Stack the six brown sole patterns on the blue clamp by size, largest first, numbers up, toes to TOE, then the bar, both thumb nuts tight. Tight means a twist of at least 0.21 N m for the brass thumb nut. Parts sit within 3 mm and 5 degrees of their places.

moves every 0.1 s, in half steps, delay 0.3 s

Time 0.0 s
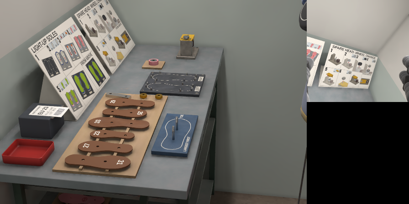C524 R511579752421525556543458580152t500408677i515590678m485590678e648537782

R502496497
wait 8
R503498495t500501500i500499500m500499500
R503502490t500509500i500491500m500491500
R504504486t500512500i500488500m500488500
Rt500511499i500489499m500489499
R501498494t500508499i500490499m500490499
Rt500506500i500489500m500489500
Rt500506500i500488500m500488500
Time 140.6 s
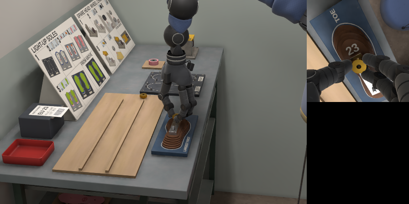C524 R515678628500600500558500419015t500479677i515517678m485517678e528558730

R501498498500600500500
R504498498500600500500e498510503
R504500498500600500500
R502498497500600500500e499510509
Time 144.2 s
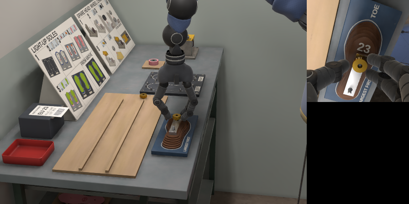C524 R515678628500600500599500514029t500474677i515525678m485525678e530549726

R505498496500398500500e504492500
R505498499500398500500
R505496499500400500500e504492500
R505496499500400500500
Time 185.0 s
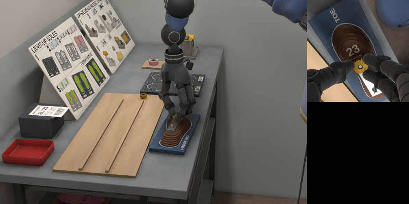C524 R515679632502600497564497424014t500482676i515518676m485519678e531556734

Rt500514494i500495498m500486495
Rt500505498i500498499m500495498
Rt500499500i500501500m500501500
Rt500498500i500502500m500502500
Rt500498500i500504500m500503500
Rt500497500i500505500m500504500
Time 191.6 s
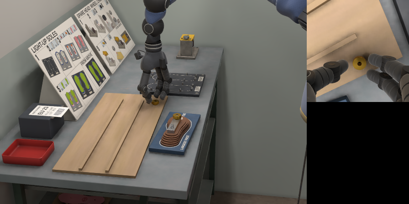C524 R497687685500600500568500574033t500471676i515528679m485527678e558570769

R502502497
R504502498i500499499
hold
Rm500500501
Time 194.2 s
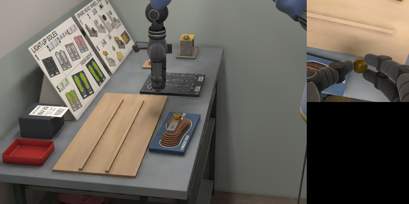C524 R501670667500600501497499600016t500481676i515520677m485520677e552555758

R523498405498414499500e455478430
R524500403498414499500e455480425
R526500404500420500500e457482426
R523500409498432499500e462486427
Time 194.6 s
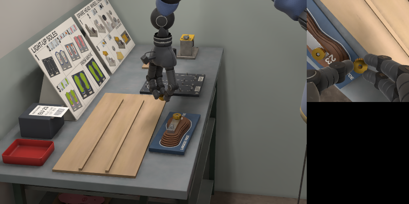C524 R506670648500600501439500579016t500481675i515520677m485520677e542548743

R519502423498450499500e469492438
R516504440497466501500e476498454
R511508460497482501500
R507508476
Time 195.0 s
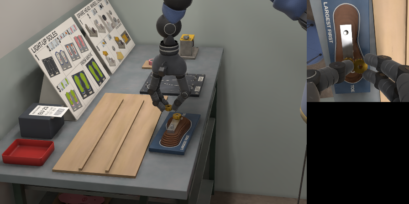C524 R510671628500600501406500533016t500481675i515520677m485520677e533543725

R504506489
hold
hold
hold
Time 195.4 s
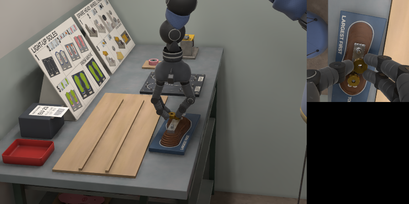C524 R512673619500600500401500517016t500481675i515520677m485520677e528542717

R502500489500494500500
R501504482500488500500
R501504478
R501502482
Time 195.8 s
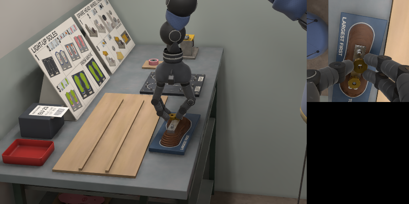C524 R512673619500600500401500517016t500481675i515520677m485520677e528542717

R502502489
R502502497
R503504499
R503504499
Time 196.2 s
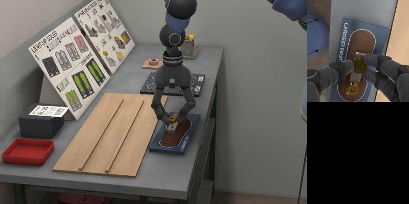C524 R512674615500600500401500512016t500481675i515520677m485520677e526543713

R503506499
R503506499
hold
hold
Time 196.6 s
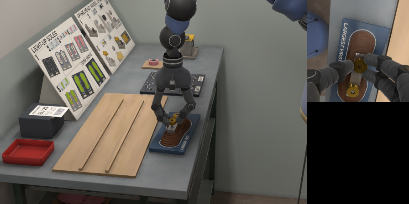C524 R512676615500600499401500512016t500481675i515520677m485520677e526544713

hold
R502500497
R501502498
R501504498
hold
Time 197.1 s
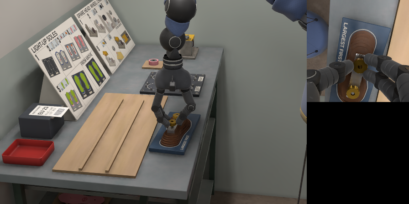C524 R512677615500600499401500512016t500481675i515520677m485520677e525544713

R502498497502506501500
R502498497502516501500
R500500496500538500500e497506501
R500500496500564500500
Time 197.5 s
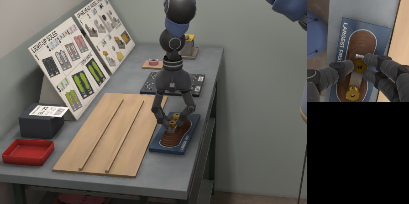C524 R512678615500600500401500512016t500481675i515519677m485520677e525545712

R500498496500584500500
R499498495499594502500e494518506
R499498495499598502500
R499498495500600500500e494516506
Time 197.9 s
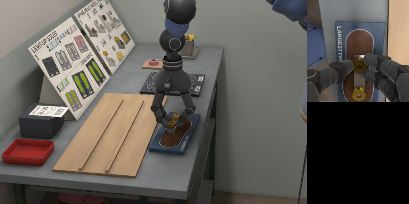C524 R512678615500600500407500538016t500481675i515519677m485520677e524545712

R498500496500600500500
R498498496500600500500e496516507
R498498496499600502500
R498498499499600502500e497518510
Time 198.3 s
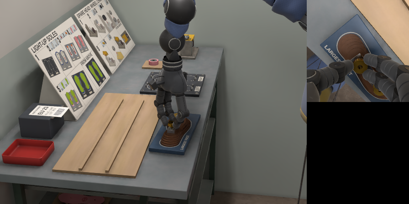C524 R512678614500600500461500592016t500481675i515519677m485520677e523549713

R498498499500598500500
R498500499500598500500e495516509
R497498501500600500500
R499498502499600502500e497516512
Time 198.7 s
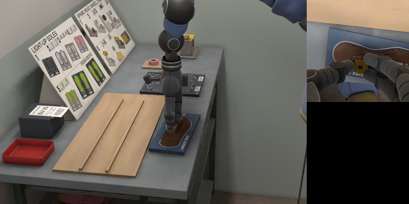C524 R511678614500600500532500595016t500481675i515519677m485520677e522552714

R501500503499600502500
R501498503500598500500t500505498m500495499e498516508
R502498501500598500500
R502498501500600500500e498514508
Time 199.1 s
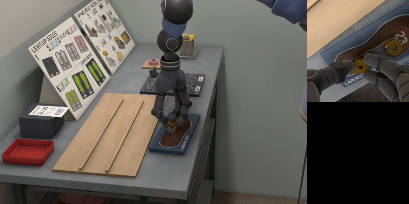C524 R510678614500600500581500558016t500482675i515520677m485521677e522554715

R503498502500600500500
R503498502500600500500
R504500500500600500500e498516511
R504498500500600500500
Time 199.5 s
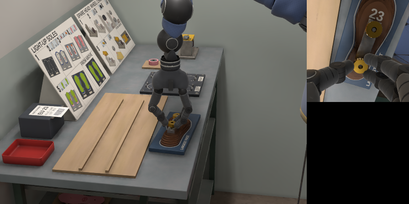C524 R510678615500600500598500481016t500482675i515520677m485520677e521557717

R504498500500598500500e499512506
R505500499500598500500
R505498499502600501500
R505498499500600500500e498514503
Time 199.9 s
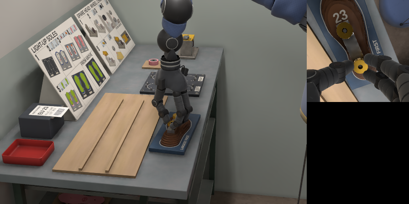C524 R511678616500600500561500421016t500482675i515520677m485520677e521560719

R506500497500600500500
R506498497499600502500e499512506
R505498496500600500500
R505498496500598500500e498512503
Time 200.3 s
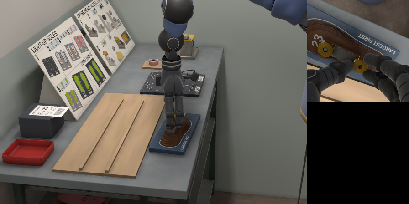C524 R511678616500600500503500400016t500481675i515519677m485520677e520561719

R503498495500596500500e500500500
R503498495500586500500e509464492
R503498495500568500500e517442487
R502498497500538500500e514458492
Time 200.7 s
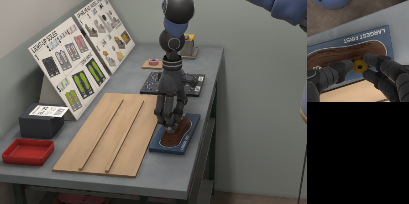C524 R512678616500600500430500428015t500481675i515519677m485520677e519563719

hold
hold
R503498499499500502500
R504498498
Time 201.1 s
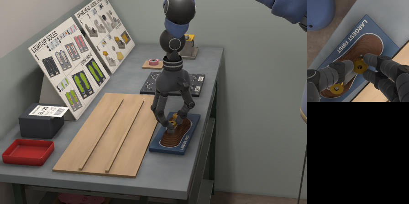C524 R512678615500600500408501462016t500481675i515519677m485519677e522554716

hold
Rt500504499i500498500m500498500
R501498498500498500500t500501500i500499500m500499500
R501498498500494500500t500499500i500501500m500501500
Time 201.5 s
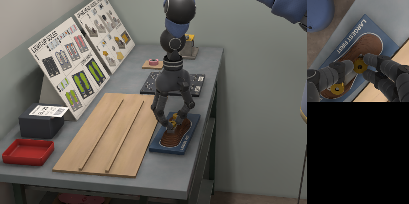C524 R512678615500600500408500462016t500481675i515519677m485520677e522554716

R501498498500482500500t500498500i500502500m500502500
R501498498500464500500t500497500i500503500m500503500
R500496500500438500500e504494500
R502496501502416501500
R502494501502404501500t500499500i500502500m500501500e505488499
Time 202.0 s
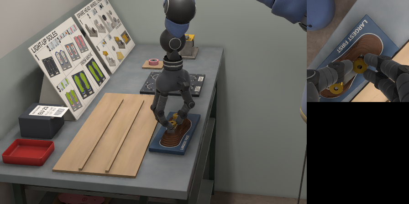C524 R512678615500600500410500456019t500479675i515520678m485521678e522554716

R500496500500402500500
R498496499500402500500t500498500m500501500e506490501
R498498499503404499500t500498501i500501500m500501500
R498498499502404501500t500498501m500501500
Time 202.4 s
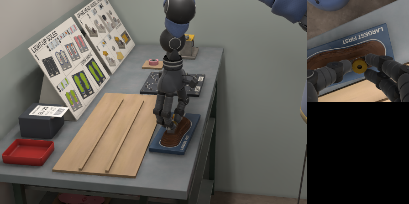C524 R512678616500600500454500411024t500477676i515523678m485523678e523551716

R499498497500404500500i500501500m500501500e504492500
R500498500500402500500
R499496497500402500500e505488496
R499498497502400501500
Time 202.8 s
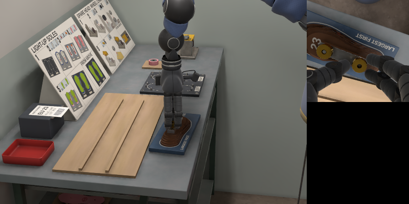C524 R511678616500600500513500401027t500475676i515524678m485524678e523550715

R500496496502400501500e504488493
R500498496500398500500
R500496496500398500500e505490496
R502496497500400500500
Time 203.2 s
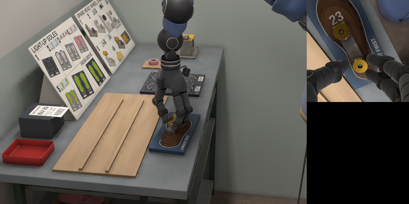C524 R510678616500600500581500441028t500474677i515525678m485524678e525546713

R503496495502400501500e503486490
R503500495500398500500
R503498495500398500500e504486493
R505498496500400500500
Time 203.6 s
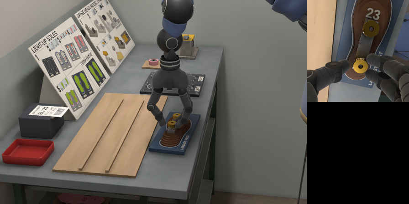C524 R510677615500600500600500509028t500474677i515525678m485525678e525543711

R505496496500400500500e505486491
R505498496500400500500
R504496498500398500500e506488494
R506498497500398500500
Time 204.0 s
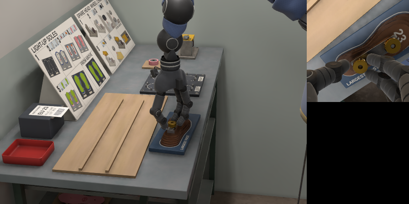C524 R510677614500600500574500567028t500474677i515525678m485525678e526541710

R506498497500400500500e506486494
R505498499500400500500
R504496500500398500500
R504498500500398500500e506488497
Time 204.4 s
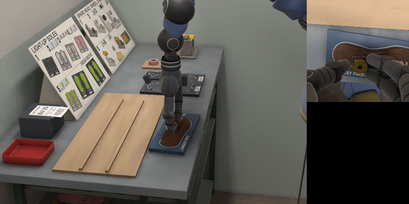C524 R511678614500600500510500600028t500474677i515525678m485525678e527537708

R504498500500400500500
R504498500500400500500e508486493
R504498500500402500500e502500501
R504500500500414500500e490524517
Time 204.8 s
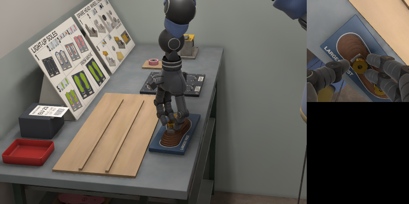C524 R512678614501600500434500575028t500474677i515525678m485525678e529533706

R503500502500436500500
R502500501500466500500
R501496498502488501500
hold
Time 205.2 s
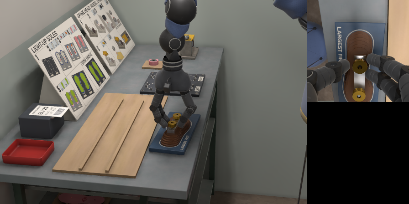C524 R512678615501600500402501519028t500474677i515525678m485525678e529535707

hold
R503498499500502500500t500505500i500496500m500495500
R503498499500508500500
R504498498500526500500t500505500i500496500
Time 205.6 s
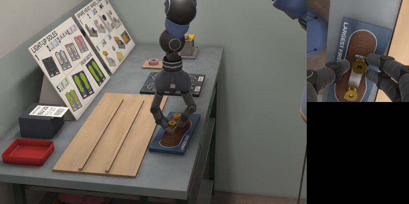C524 R512678615500600500400500509028t500474677i515525678m485525678e529534706

R502498497499548502500t500505500i500496500m500501500
R502498497499572502500t500505500i500496500m500501500
R502498497500590500500t500500499i500496500
R500498496500598500500t500503498i500499499m500497499e491520508
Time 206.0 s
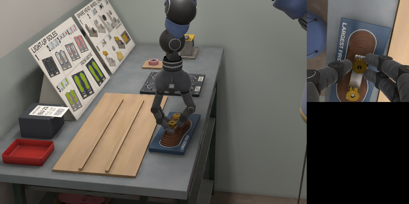C524 R512678615500600500402500522019t500479677i515521678m485521678e528536707

R498498496500598500500t500508497i500495498m500493498
R499498497500598500500t500513495i500492497m500490497e495516509
R499498497500598500500t500513495i500491497
R499498497499598502500
